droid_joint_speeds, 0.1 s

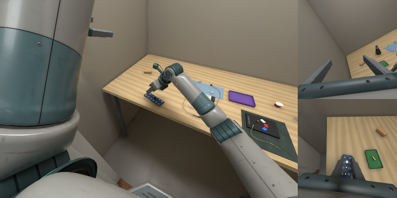R joints 62 -8 -56 78 -128 79 -3, 647 270 857, 20 56 -80, 94 -34 0, 28. L joints 141 -5 109 122 -62 -89 36, 596 517 1216, 95 -7 -29, -17 -93 -34, 128. Torso joints 611. Camera 129 37 1340, 64 30 -70, 42 -91 0

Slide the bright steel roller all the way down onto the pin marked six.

[-0.07, 0.02, -0.05, -0.06, -0.03, -0.10, -0.06, 0.78, 0.00, 0.00, 0.00, 0.00, 0.00, 0.00, 0.00, 0.00, 0.000]
